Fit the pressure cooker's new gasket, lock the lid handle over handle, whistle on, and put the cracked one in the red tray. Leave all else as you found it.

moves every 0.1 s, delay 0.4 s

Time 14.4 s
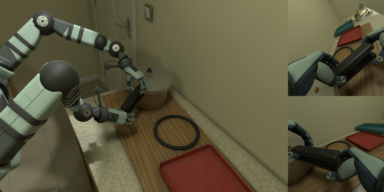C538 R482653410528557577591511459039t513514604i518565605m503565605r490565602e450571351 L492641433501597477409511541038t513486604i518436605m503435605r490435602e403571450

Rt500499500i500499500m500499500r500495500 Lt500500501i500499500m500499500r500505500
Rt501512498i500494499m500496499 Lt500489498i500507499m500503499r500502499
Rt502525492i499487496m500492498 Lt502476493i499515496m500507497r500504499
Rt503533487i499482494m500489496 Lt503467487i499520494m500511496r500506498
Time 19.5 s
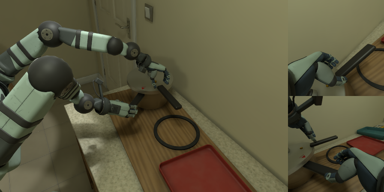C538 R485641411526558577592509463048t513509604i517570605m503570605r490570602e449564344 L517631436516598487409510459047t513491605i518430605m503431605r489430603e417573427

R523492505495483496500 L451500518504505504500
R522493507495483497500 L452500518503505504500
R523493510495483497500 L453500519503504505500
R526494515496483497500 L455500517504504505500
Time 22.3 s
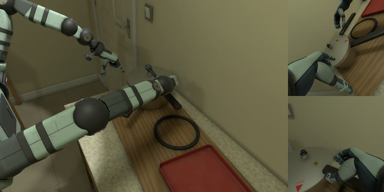C538 R523633435468569565588496547048t513509604i517570605m503570605r490570602e467589339 L464631458500600500403500478060t512510603i513411604m505463565r492467559e376550446

R500518498t500503500i501499500m500498500r500498500
R500520498t500505500i501495500m500495500r500495500
R499518499500500500500
R498515499i500499500m500499500
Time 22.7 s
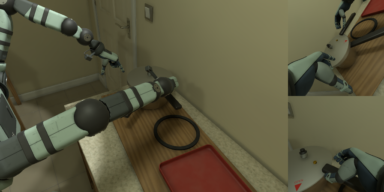C538 R523635435468569565588496547048t513509604i517570605m503570605r490570602e467590339 L464631458500600500402500478060t512510603i513411604m505463563r492467556e376550446

R499510499t500510499i499496499m500498499
R499506498t500500501i500499500m500499500
R499503498t500506500i500495500m500497500
Rt500496500i500501500m500500501
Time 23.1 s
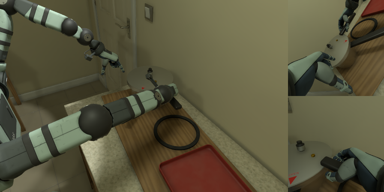C538 R523644435468569565588497547040t513513604i518566605m503566605r490566602e468595340 L464631458500600500403500478060t512510603i513411604m505463563r492467556e376550446

Rt500497500i500501500
Rt500501500i500498500m500499500r500498500
Rt500504500i500495500m500495500r500495500
Rr500495500
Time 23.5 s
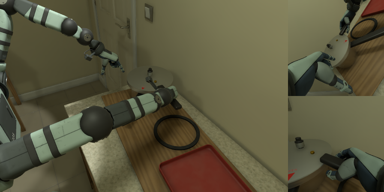C538 R523646435468569565588496547033t513518604i518563605m503564605r490565602e469597340 L464631458500600500403500478060t512510603i513411604m505463563r492467556e376550446

Rt500504500i500495500m500495500r500495500
Rt500503500i500495500m500494500r500495500
Rt500503500m500494500r500495500
Rt500503500i500501500m500494500r500494500
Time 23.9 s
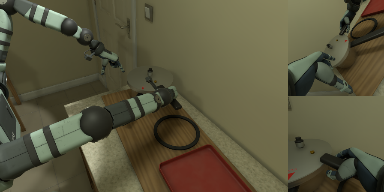C538 R523647435468570564588496547032t513518604i518561605m503563605r490563602e469597340 L464631458500600500403500478060t512510603i513411604m505463563r492467556e376551446

Rt500504500i500501500m500494500r500494500
Rm500494500r500494500
Rt499504500m500494500r500494500
Rt500499500m500494500r500494500
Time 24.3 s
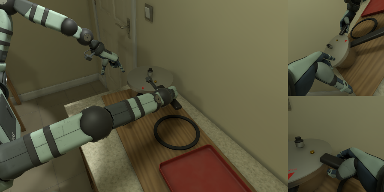C538 R523647435468570564588496547022t513522604i518557605m503555606r490556602e469597340 L464631458500600500403500478060t512510603i513411604m505463563r492467556e376551446

Rm500494500r500494500
Rt500502500i500498500m500499500r500499500
Rt501511497i500494498m500499498
Rt502519494i500489497m500497497
